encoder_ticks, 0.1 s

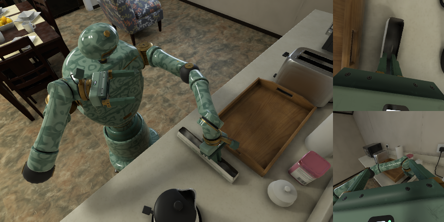R joints 101 40 -34 133 -132 77 24, 436 -48 369, 58 81 -7, 81 -59 -1, 110. L joints 111 8 -92 47 -123 93 10, 727 95 40, 33 -2 -94, -3 -100 1, 11. Torso joints 215. Camera 853 -238 796, -48 38 -79, 68 73 -6
3201,2498,1659,3561,550,2919,2317,110,3308,2138,1000,2579,643,3111,2159,11,215

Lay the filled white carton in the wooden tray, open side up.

3201,2498,1659,3562,550,2919,2317,110,3317,2136,1000,2575,646,3120,2153,11,215
